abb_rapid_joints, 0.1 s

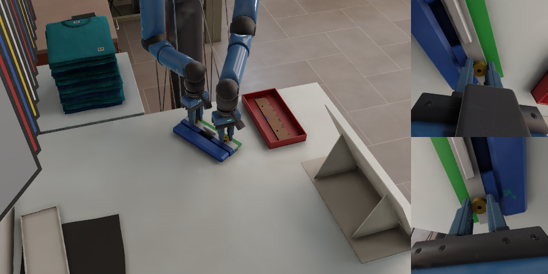R joints -1 -13 119 0 -105 169, 349 -210 43, 0 0 -100, 21 -98 0, 26. L joints -43 36 53 0 -89 -149, 491 -164 43, 0 0 -100, 20 98 0, 23. Torso joints 677. Camera 1445 -810 1186, -61 36 -70, 51 86 0
T_ROB_R: MoveAbsJ [-1.3,-13.5,118.6,0.0,-104.8,169.0], vmax, fine, tool0;
T_ROB_R: g_MoveTo 26.0;
T_ROB_L: MoveAbsJ [-42.7,35.8,53.3,0.0,-89.1,-148.9], vmax, fine, tool0;
T_ROB_L: g_MoveTo 23.1;
Set_torso [677.1];

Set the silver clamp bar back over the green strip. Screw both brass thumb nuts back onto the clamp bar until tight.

T_ROB_R: MoveAbsJ [-1.3,-13.5,118.5,0.1,-104.9,168.9], vmax, fine, tool0;
T_ROB_R: g_MoveTo 39.7;
T_ROB_L: MoveAbsJ [-42.7,35.9,53.2,0.0,-89.1,-148.9], vmax, fine, tool0;
T_ROB_L: g_MoveTo 34.1;
